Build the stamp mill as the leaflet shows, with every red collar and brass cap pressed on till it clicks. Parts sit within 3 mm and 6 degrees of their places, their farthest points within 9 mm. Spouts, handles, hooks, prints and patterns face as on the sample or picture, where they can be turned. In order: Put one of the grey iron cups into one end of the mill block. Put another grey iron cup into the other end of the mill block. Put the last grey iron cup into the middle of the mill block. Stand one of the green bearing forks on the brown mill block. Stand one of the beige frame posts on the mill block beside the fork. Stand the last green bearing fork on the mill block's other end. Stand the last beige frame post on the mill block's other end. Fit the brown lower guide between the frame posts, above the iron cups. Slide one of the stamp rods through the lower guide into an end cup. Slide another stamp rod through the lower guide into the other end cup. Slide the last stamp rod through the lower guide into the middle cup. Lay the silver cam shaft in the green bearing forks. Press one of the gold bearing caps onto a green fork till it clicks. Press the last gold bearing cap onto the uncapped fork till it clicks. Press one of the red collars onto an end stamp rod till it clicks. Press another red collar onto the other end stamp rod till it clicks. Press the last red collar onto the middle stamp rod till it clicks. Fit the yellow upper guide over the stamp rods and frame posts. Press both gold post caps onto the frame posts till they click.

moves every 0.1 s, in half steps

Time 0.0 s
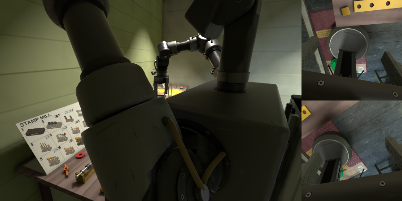C516 R517559487500600500561500579110e575477464 L457564385500600500561500579110e463460327

hold
R500494500 L500494500
R500480500e500482500 L500480500e500482500
R500462500e500464500 L500462500e500464500
R501450498e501452498 L501450498e501452498
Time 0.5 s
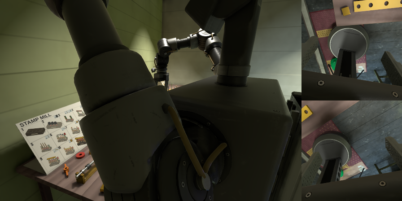C516 R517554487500600500561500579110e575473464 L457558385500600500561500579110e463456326

R501448498e499452496 L501448498e503452497
R501452498e499454498 L501454498e501456498
R500462500e499460502 L500464500e497460503
R500478500e500472506 L500480500e496470507
L500494500
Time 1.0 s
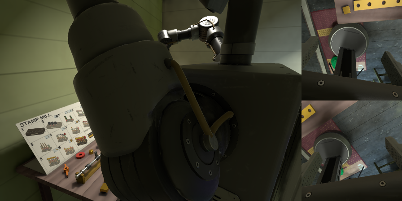C516 R517544487500600500561500579110e575462464 L457549385500600500561500579110e463446327

hold
hold
hold
hold
R500500500 B501500498
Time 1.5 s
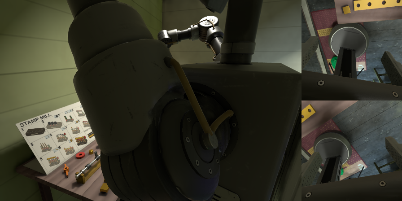C516 R517544487500600500561500579110e575462464 L457549385500600500561500579110e463445327

B502500491
B504500482
B505500472
R503500503 B507500464
L503500503 B509500456
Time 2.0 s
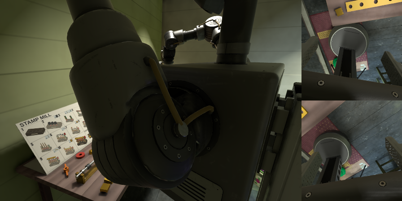C516 R529544492500600500568500573110e583462464 L460549395500600500568500574110e461445335

B512499448
R502500501 B513499441
B514499436
B515499431
L502498501 B516499426
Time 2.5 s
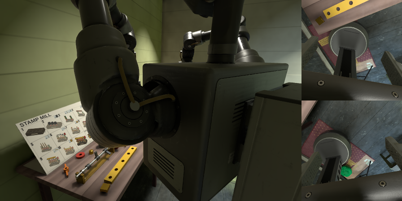C516 R563545499500600500583500556110e607462460 L473549421500600500583500556110e460445361

B517499421
R502500499 B517499418
B518499417
B518498415
B518498415
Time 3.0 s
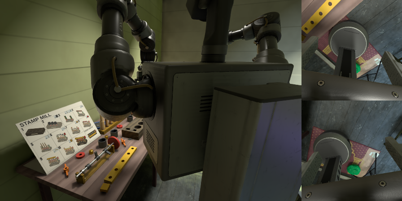C516 R608545496500600500596500528110e638462445 L499549449500600500596500528110e467445395

B518498416
B517498422
B516499424
B516499427
B515499431
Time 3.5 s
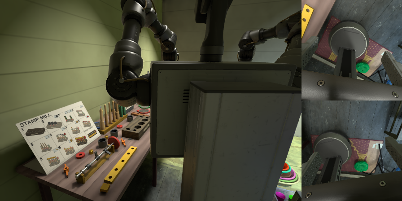C516 R647544481500600500600500500110e662462423 L529549466500600500600500500110e484445424

B514499436
R500500500 B512499443
B511499450
B509499458
R496498501 B507499466
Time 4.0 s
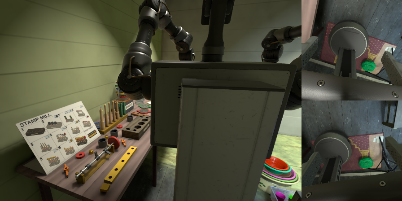C516 R670545465500600500598500481110e674462404 L552549473500600500598500481110e501445441

R496498501 L496500499 B505499475
R496498501 B503499483
R496498501 L496500501 B502499492
B504499498
B509499502
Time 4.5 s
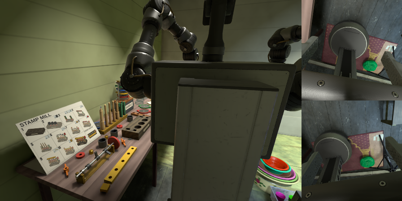C516 R674544462500600500597500476110e677462399 L556549475500600500597500477110e505445446

L499500502 B517500504
B526500508
B534500510
R502504509 B540500512
B547500513
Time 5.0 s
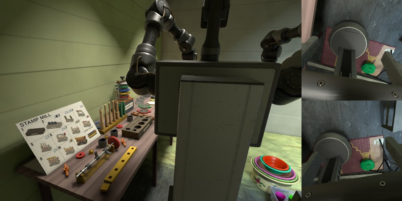C516 R676545480500600500598500478110e679462415 L558549491500600500598500479110e507445459

B554501514
B559501515
B563501516
B567501515
B569502516
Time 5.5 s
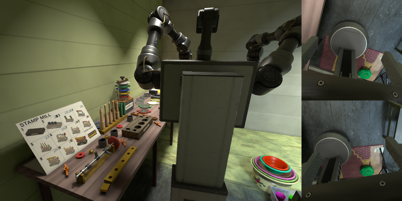C516 R677545519500600500599500483110e684462452 L559549524500600500599500483110e510445488

B572502516
B572502515
B574501514
B573501514
B570501513
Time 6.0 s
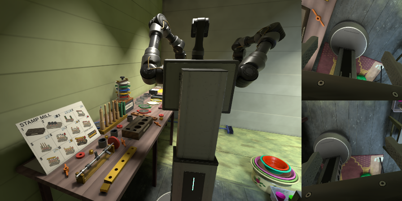C516 R676545564500600500599500489110e686462498 L558549562500600500599500489110e511445524

B567502514
B563501512
B560501510
B555501509
B548501510
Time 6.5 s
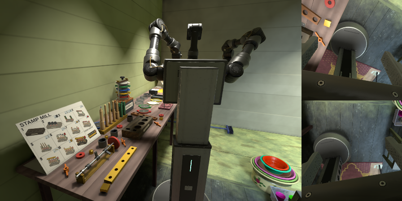C516 R673545601500600500600500493110e687462536 L555549594500600500600500494110e510445554

B543501507
B535501505
B528501504
B520501503
B512500501
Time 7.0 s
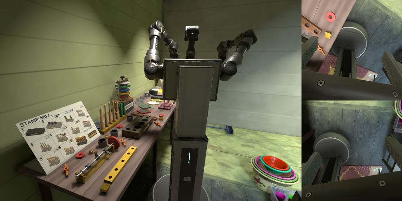C516 R672545619500600500600500495110e686462557 L554549609500600500600500496110e509445570

B504500501
B500500505
B499500513
B500500523
B500500532
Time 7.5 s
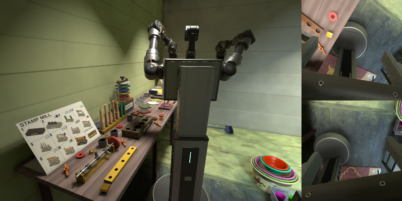C516 R667544623500600500600500500110e684462562 L549549608500600500600500500110e507445569

R494500507 L495502505 B500500539
B499500546
B499500552
L497498495 B499500559
R499498498 B500500565
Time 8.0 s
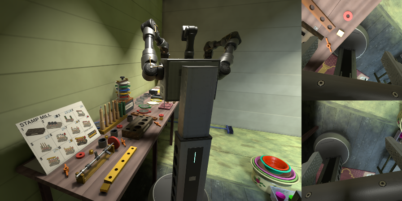C516 R641544640500600500598500518110e671462582 L528549603500600500598500519110e495445558

R498500501 B499500571
R495502503 B499500574
B499500579
B500500581
B499500583
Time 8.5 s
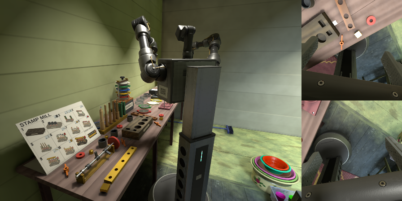C516 R596545655500600500589500545110e642462607 L498549588500600500589500546110e480445536

B499500584
B499500584
B499500585
B499500585
B499500581
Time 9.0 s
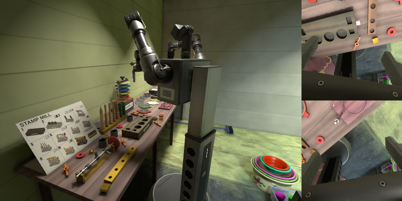C516 R545545657500600500571500571110e604462625 L473549563500600500571500571110e472445507

R501498498 B499500579
B499500574
B500500572
B500500565
B499500560
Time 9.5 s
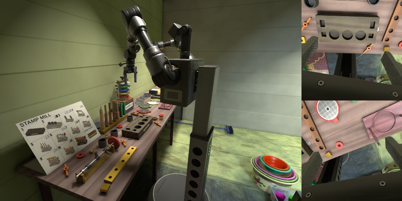C516 R504545646500600500550500587110e568462631 L459549536500600500550500587110e472445482

R502500501 B499500553
B500500546
B500500538
R501500502 L501500502 B499500530
B499500522
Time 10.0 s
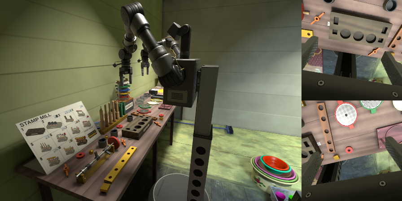C516 R483545635500600500537500593110e546462630 L454549520500600500537500593110e475445467

B500500514
R504500501 L501498502
L501500502
hold
hold
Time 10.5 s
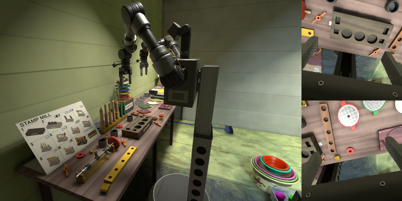C516 R481545634500600500535500594110e543462629 L454549519500600500535500594110e476445465

hold
R501498498
hold
hold
hold
hold
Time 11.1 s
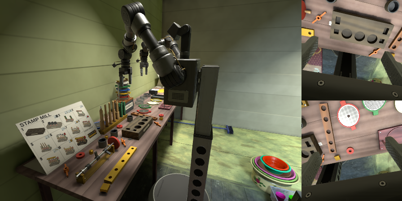C516 R481544634500600500535500594110e543462629 L454549519500600500535500594110e476445465

R503498503
R509494506499502502500
R513490512497504503500
R521486516497506503500
R527484522497506505500
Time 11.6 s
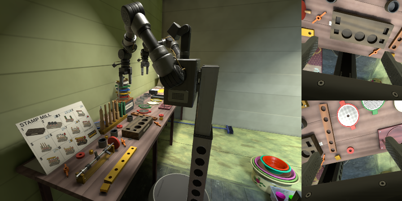C516 R484543637498600499538502593110e547462631 L454549519500600500535500594110e476445465

R533482523497508505500
R541482525494508507500e557498513
R545482526492510508500e564500515
R549482527489510510500e572508519
R553486526489510511500e575516520
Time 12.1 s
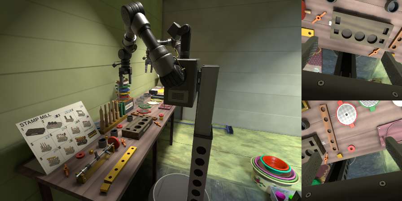C516 R494538643491599493545511589110e563463635 L454549519500600500535500594110e476445465

R556490523487510511500e579522521
R557494517484508512500e581530521
R555500512482508514500e583538524
R552508508479506515500e583548524
R548512500477504517500e579558523
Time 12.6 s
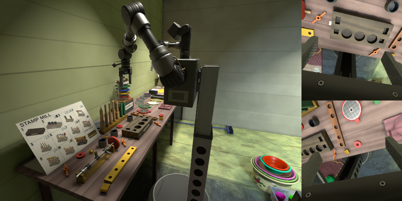C516 R509537648477595479548529582110e585472641 L454549519500600500535500594110e476445465

R543520495475504516500e575568522
R536528491475504516500e567576522
R526536486477502517500e555582521
R519544482477500515500e544586520
R510552478477500510500e532586519
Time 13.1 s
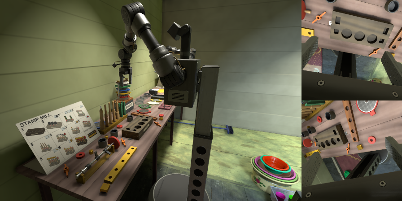C516 R517545645463584460544554572110e601493647 L454549519500600500535500594110e476445465

R500558475479502509500e516586517
R491562473480502505500e506590518
R480564466482500504500e492584516
R472566457483496502500e477580517
R464564449485492500500
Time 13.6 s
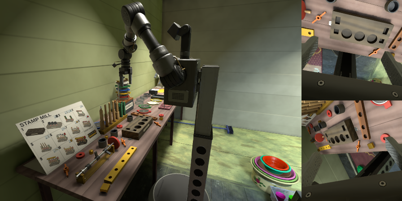C516 R514562637459573446540568561110e601515651 L454549519500600500535500594110e476445465

R455556443487490501500e454572517
R449550435490486499500e443560514
R447542428492484498500e432548513
R443534425497480497500e418538511
R444530421501478498500e413530510
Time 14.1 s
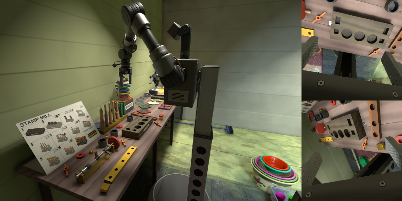C516 R501574620468569435533572560110e585530655 L454549519500600500535500594110e476445465

R447522426505478497500e414514504
R453518428509476496500e411500501
R457512435511476497500e409488499
R464508441516476496500e410476495
R468506448519478497500e415462494
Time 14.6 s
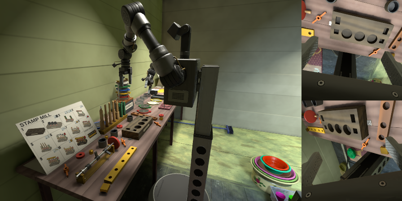C516 R489579602484575436521566572110e562529655 L454549519500600500535500594110e476445465

R472504455521480497500e422458490
R476500467523482498500e429450487
R481498478526482496500e430442482
R485496488528484497500e437438479
R486494496528486497500e444438477
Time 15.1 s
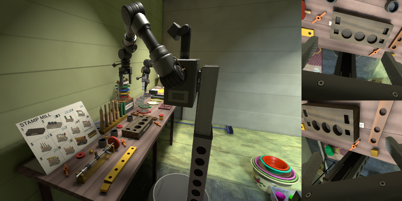C516 R483579594496588452510548587110e543516651 L454549519500600500535500594110e476445465

R488494505529488499500e455434476
R491490512529490499500e462430473
R493486517529492499500e468434473
R495486519527494499500e470438471
R496484524525496500500e480442474
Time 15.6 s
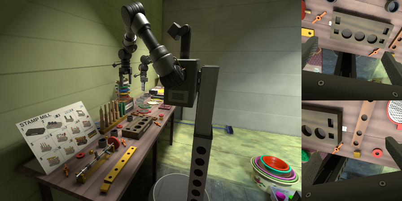C516 R480576598500597476502524597110e533499645 L454549519500600500535500594110e476445465

R495484526523496500500e484446475
R497484526523496500500e486452476
R498484524520498501500e491458479
R498484522516500500500e494464482
R499486518513500499500e494468482
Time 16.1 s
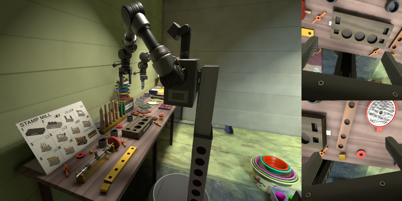C516 R480572604500600494500506600110e530487639 L454549519500600500535500594110e476445465

R500490515510500501500e495476486
R499492510508500500500e498484491
Re498490493
R499498502
hold
